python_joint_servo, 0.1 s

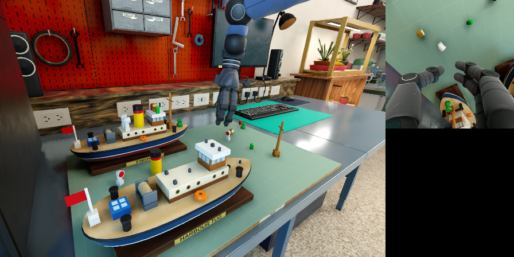R joints 109 42 -124 87 -65 26 -23, 832 -330 957, -10 19 -98, -92 36 16, 22, tips 0 -23 177, 15 21 178, -15 21 178. Torso joints 717. Camera 300 76 1174, 82 -44 -36, -47 -88 3
arm.servo_j([1.906, 0.728, -2.171, 1.526, -1.138, 0.461, -0.394])
arm.gripper.move(0.022)
arm.move_thumb(0.000, -0.023, 0.177)
arm.move_index(0.015, 0.021, 0.178)
arm.move_middle(-0.015, 0.021, 0.178)
torso.move(0.717)

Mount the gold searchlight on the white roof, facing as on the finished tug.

arm.servo_j([1.872, 0.752, -2.161, 1.420, -1.150, 0.471, -0.430])
arm.move_middle(-0.015, 0.020, 0.178)
